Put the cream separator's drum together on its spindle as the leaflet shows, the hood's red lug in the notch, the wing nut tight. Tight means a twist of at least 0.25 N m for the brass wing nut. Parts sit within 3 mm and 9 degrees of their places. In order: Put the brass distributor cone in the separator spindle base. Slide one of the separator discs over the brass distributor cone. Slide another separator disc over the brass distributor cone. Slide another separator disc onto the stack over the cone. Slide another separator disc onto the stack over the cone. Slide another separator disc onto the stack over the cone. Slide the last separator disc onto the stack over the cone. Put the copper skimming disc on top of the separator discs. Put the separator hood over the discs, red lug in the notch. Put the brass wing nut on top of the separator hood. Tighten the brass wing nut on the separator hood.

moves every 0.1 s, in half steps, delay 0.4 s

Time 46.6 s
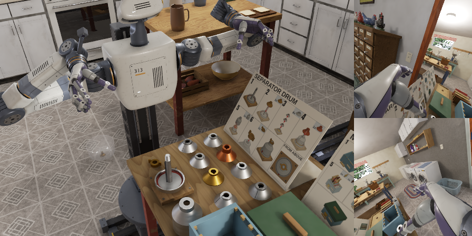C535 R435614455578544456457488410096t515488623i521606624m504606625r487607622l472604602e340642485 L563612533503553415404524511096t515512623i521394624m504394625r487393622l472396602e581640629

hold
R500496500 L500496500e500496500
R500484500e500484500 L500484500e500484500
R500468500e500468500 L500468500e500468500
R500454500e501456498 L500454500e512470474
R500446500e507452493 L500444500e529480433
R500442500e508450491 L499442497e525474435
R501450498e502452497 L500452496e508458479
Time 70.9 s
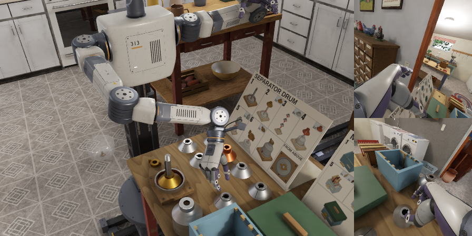C535 R527699442531592475441498419028t515517625i515577626m506544574r490540566l479539560e447636472 L563583533503553415404524511096t515512623i521394624m504394625r487393622l472396602e581611629

hold
hold
R500514500
R500526500
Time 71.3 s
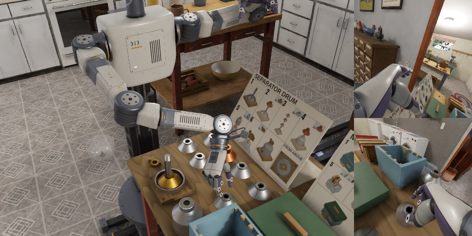C535 R529705441530592475440498420028t515517625i515577626m506544574r490540566l479539560e450641476 L563583533503553415404524511096t515512623i521394624m504394625r487393622l472396602e580611629

R499532502
R500528500
R500520500
R500514500
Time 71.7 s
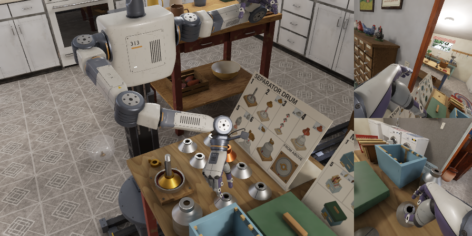C535 R529707441531592475440498420028t515517625i515577626m506544574r490540566l479539560e450642476 L563583533503553415404524511096t515512623i521394624m504394625r487393622l472396602e580611629

hold
hold
R500500500
Rt500507500i499495500
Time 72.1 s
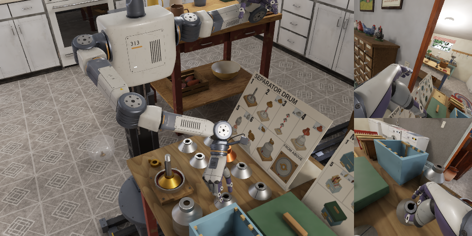C535 R529712441531592475440498420028t515517625i515577626m506544574r490540566l479539560e451645478 L563583533503553415404524511096t515512623i521394624m504394625r487393622l472396602e580611629

hold
Rt500507500i500495500
Rt500501500i500494500
Rt501504499i501495499
Rt501507498i501493498m500500497r500500497l501501498
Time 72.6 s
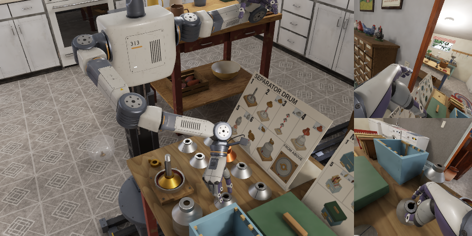C535 R529713441531592475440498420027t515518625i515576626m506544574r490540566l479539560e451645478 L563583533503553415404524511096t515512623i521394624m504394625r487393622l472396602e580611629

hold
Rt500507499i500494499m501500497r500500497l501500497
Rm501500497r500500497l500500497
R500502500m500500497r500500497
Rt500507499i501492499m500500497r500500497l500500498
Rt500508498i501491498m500500497r500501497l501501498
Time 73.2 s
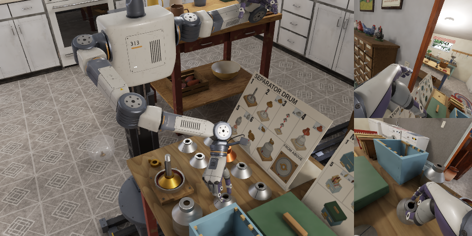C535 R529712441531592475440498420018t516525624i516571625m506544572r490540564l479539558e451645478 L563583533503553415404524511096t515512623i521394624m504394625r487393622l472396602e580611629

R500500500m500500497l501501498
R500498500m500500497r500501498l500501498
R500492500r500501498
R500484500t500506499i501494499m500501498l500501499
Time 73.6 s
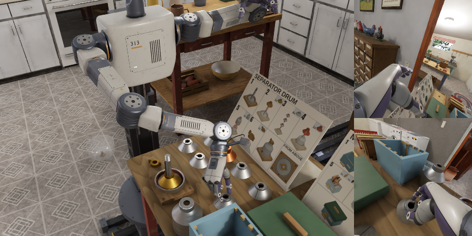C535 R529712441531592475440498420017t516525624i515571625m506544568r490540560l479539555e451645478 L563583533503553415404524511096t515512623i521394624m504394625r487393622l472396602e580611629

R500468500t500504500i501496500m500501501r500501500
R497454501m500500502r500501502l500500501
R490440505500496500500t500504499m500500503l500499502
R477432509502494501500i500496499r500500502
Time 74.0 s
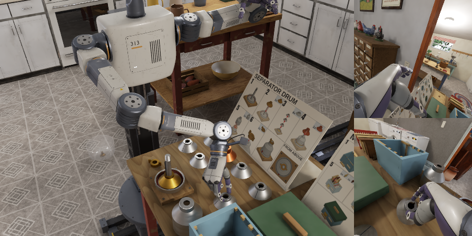C535 R529712441531592475440498420017t515525624i515570625m507544565r490541558l479541552e451645478 L563583533503553415404524511096t515512623i521394624m504394625r487393622l472396602e580611629

R460424515500494500500
R444420521500492500500e434466455
R431424527500492500500t500506499i500494499e426454455
R422428529502492501500t501507499m500500499r499500499e423440458
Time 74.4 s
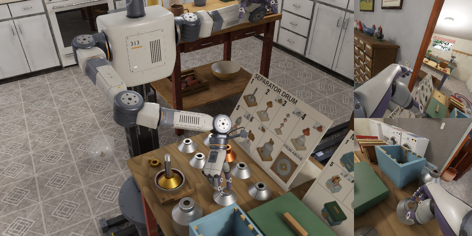C535 R529705441531592475440498420018t515525625i516570626m507544566r490542558l478541553e448640474 L563583533503553415404524511096t515512623i521394624m504394625r487393622l472396602e580611629

R420430532502492501500t501508499i501493499m500500498r499501498l500501499e424426463
R419432534502490501500t501509498i502492498l500501498e424428471
R419434534500490500500i501491498m500500498r500501498e427432477
R416438534502492501500m500501498r500501498l500501498e424426485
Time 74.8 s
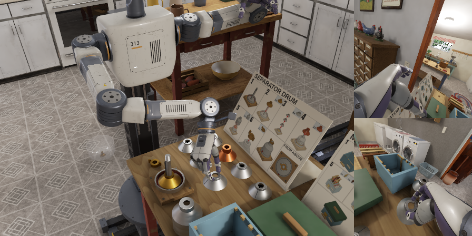C535 R518688446532592476445498416018t515524624i515570625m506544567r490542560l478540554e436632465 L563583533503553415404524511096t515512623i521394624m504394625r487393622l472396602e581611629

R414456535502492501500e425440490
R415476533502492501500
R423500532501494503500
R436514526502496501500
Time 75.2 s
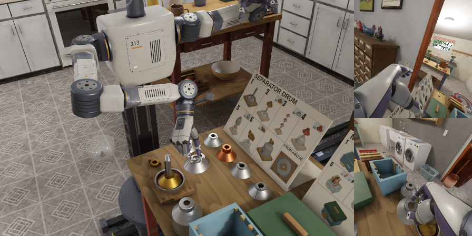C535 R504675451534592479450498413017t515525624i515570625m507544565r490542558l478541553e421618459 L563583533503553415404524511096t515512623i521394624m504394625r487393622l472396602e580611629

R461530516502496501500
R481540507t500506499i501494499
R495538504t500504500i501495500m500499502r500499501l501499502
R499528502m500499503r500499502
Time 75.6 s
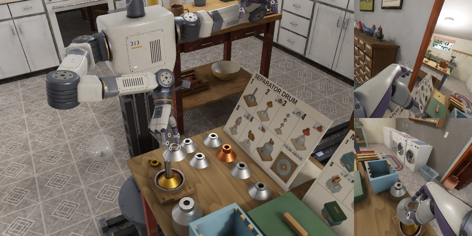C535 R485668459535592481455498411018t515525624i515570625m507545563r490543556l478542551e406610457 L563583533503553415404524511096t515512623i521394624m504394625r487393622l472396602e580611629

R500514500i501495499m500499503r500499503l501499503
Rt500505499m500499502
hold
hold
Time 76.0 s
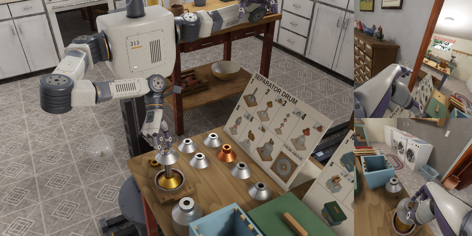C535 R479675461535592482457499410018t515525624i515570625m507545564r490543557l478542551e402614457 L563583533503553415404524511096t515512623i521394624m504394625r487393622l472396602e580611629

hold
R502500501
R503502502
R502502501501500498500
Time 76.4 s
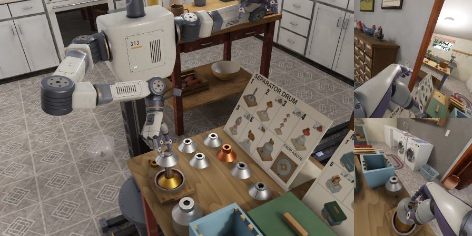C535 R479676461535592482457499410017t515525625i515570625m507544567r490542560l479541554e402615457 L563583533503553415404524511096t515512623i521394624m504394625r487393622l472396602e580611629

R500504500
R498506499
R500510500
R500514500
R502516501
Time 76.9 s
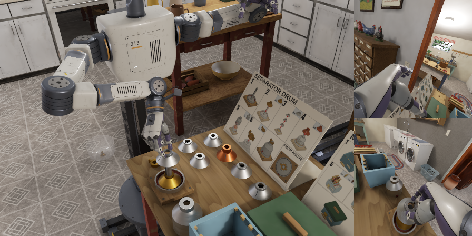C535 R480677461535592482457499410017t515525625i515570625m507544567r490542560l479541554e402615457 L563583533503553415404524511096t515512623i521394624m504394625r487393622l472396602e580611629

R500516500
R501516498
R500522500
R500528500
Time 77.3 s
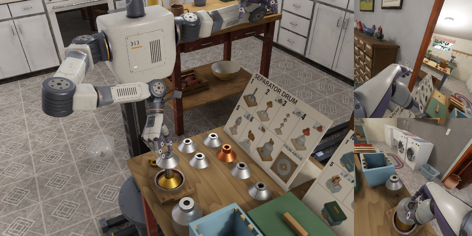C535 R479679461536592482457499410017t515525625i515570625m507544567r490542560l479541554e402616457 L563583533503553415404524511096t515512623i521394624m504394625r487393622l472396602e580611629

R500532500
R500534500
R500538500
R500542500
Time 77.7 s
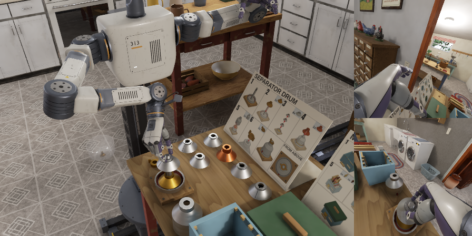C535 R480683461536592482457499410017t515525625i515570625m507544567r490542560l479541554e403618457 L563583533503553415404524511096t515512623i521394624m504394625r487393622l472396602e580611629

R500544500
R500540500
R500536500
R499530502t502505499m500500501r500499501
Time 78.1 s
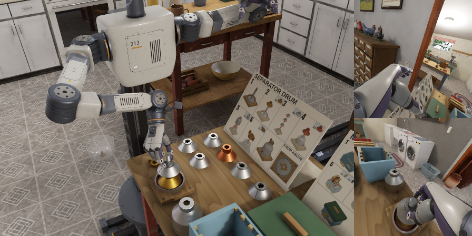C535 R480689461536592482457499410017t515525625i515570625m507544567r490542560l479541554e404622457 L563583533503553415404524511096t515512623i521394624m504394625r487393622l472396602e580611629

R500522500
R498516499t501504499i500497499
Rt499501500i500499500r500501500
R500502500t499499500i500501500m500500499r500501499
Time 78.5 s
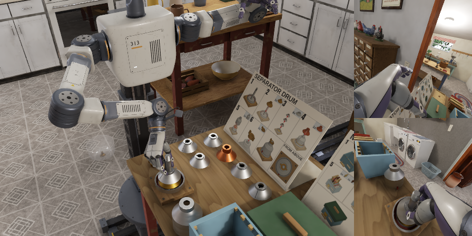C535 R480698461536592482457499410017t515524625i515570625m507544567r490542560l479541554e405627458 L563583533503553415404524511096t515512623i521394624m504394625r487393622l472396602e580611629

Rt499497500i500503500
Rt499495500i500505500
Rt500492500i500506500m500500503r500500502l500500502
Rt500495500i500503500m500500505r500498503
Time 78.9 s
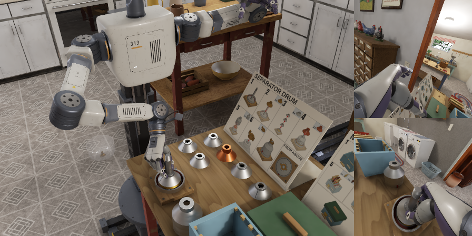C535 R479701461536592482457499410018t515524625i515571625m507544568r490542560l479541554e405629458 L563583533503553415404524511096t515512623i521394624m504394625r487393622l472396602e580611629

Rm500500506r500499504
Rr500499503l500500502
hold
Rm500500501r500500502
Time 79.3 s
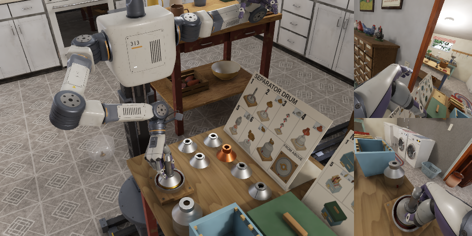C535 R480701461536592482457499410027t515518625i515577625m507543569r490542561l478541555e405629458 L563583533503553415404524511096t515512623i521394624m504394625r487393622l472396602e580611629

Rl500499501
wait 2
R497484501l501500501
R497468501
R496448502l501499501
R493432503
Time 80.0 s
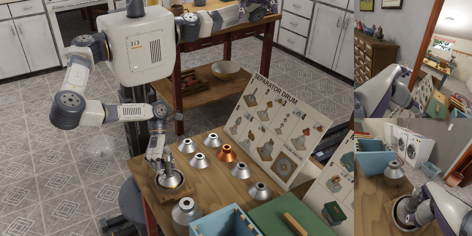C535 R480701461536592482457499410029t515517625i515577625m507543574r490540566l478540558e405629458 L563583533503553415404524511096t515512623i521394624m504394625r487393622l472396602e580611629

R492412505
R496404507
R512416522500496500500
R532438542502492501500e542446501
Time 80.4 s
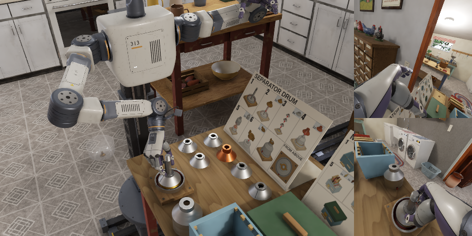C535 R479697461536592482457499410029t515516625i515577625m507543574r490540566l479540559e404626458 L563583533503553415404524511096t515512623i521394624m504394625r487393622l472396602e580611629

R553484558501490503500e583460503 Le502502497
R570522566501488503500e610474510
R575546572501488503500e619496519 Le497496505
R574546571499488502500e609514522
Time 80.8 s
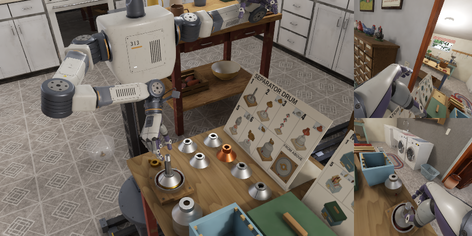C535 R479677464536592482458499409029t515516625i515577625m507543574r490540566l479539560e402616457 L563583533503553415404524511096t515512623i521394624m504394625r487393622l472396602e580611629

R569552567499488502500
R567558562500486500500
R557566553502488501500
R544570542502488501500
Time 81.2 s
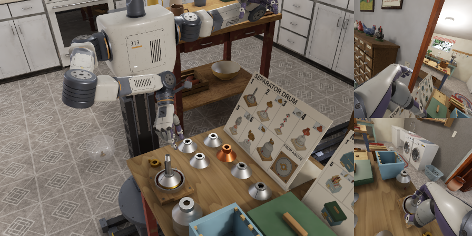C535 R489678475536592485464499407029t515516625i515577625m507543574r490540566l479539560e422610459 L563583533504553415404524511096t515512623i521394624m504394625r487393622l472396602e580610630

R528568530500492500500
R515560517500494500500
R507548507
R503532502500498500500
